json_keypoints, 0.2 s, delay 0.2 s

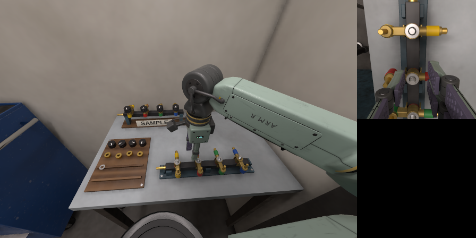R 457 -150 115, 0 0 -100, 97 -23 0, 29. Base. Camera 237 -25 467, 73 -23 -64, -30 -95 0
{"arm": {"points": [457.4, -149.8, 234.9, 433.3, -144.0, 114.9, 481.4, -155.5, 114.9]}, "base": [0.0, 0.0, 0.000]}

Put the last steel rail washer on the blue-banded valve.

{"arm": {"points": [488.4, -51.2, 223.7, 464.4, -44.5, 103.7, 512.4, -56.1, 103.6]}, "base": [-0.2, 0.1, 0.000]}
